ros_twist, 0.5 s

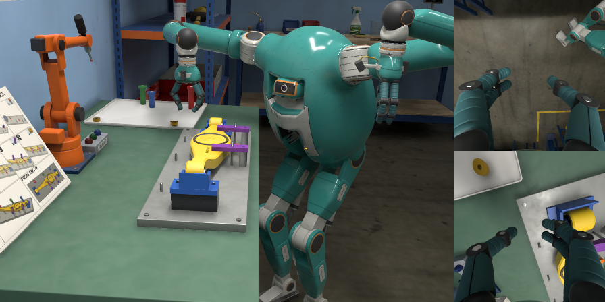R 396 -230 917, -1 1 -100, -55 84 1, 40, tips 0 -29 145, 12 28 146, -12 28 147. L 296 464 1034, 0 -1 -100, -76 -65 1, 59, tips 0 39 145, 12 -38 147, -12 -38 147. Base. Camera 1323 1058 1330, -62 -71 -34, -76 65 3

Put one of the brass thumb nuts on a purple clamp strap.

right_twist: {linear: {x: -0.066, y: -0.237, z: -0.049}, angular: {x: 0.00, y: 0.00, z: 0.97}}
right_gripper: {position: 0.040}
right_thumb: {thumb_x: 0.000, thumb_y: 0.000, thumb_z: 0.000}
right_index: {index_x: 0.000, index_y: 0.000, index_z: 0.000}
right_middle: {middle_x: 0.000, middle_y: 0.000, middle_z: 0.000}
left_twist: {linear: {x: 0.000, y: 0.000, z: 0.000}, angular: {x: 0.00, y: 0.00, z: 0.00}}
left_gripper: {position: 0.061}
left_thumb: {thumb_x: 0.000, thumb_y: 0.000, thumb_z: 0.000}
left_index: {index_x: 0.000, index_y: 0.000, index_z: 0.000}
left_middle: {middle_x: 0.000, middle_y: 0.000, middle_z: 0.000}
cmd_vel: {linear: {x: 0.000, y: 0.000}, angular: {z: 0.000}}
